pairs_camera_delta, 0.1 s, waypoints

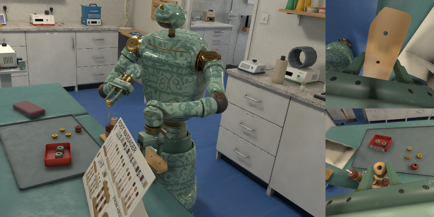R -259 -40 1526, -56 73 -39, -78 -31 54, 31. L -50 205 1290, -8 93 37, -83 14 -54, 68. Base. Camera 1463, 8 -92 -37

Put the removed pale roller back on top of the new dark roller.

R: position x=-3 y=+28 z=+13 rotation rx=+0.2 ry=+0.0 rz=+0.0 grip=-5 | L: position x=+0 y=-1 z=+0 grip=-5 | base forward=+0 left=+0 turn_left=+0.0
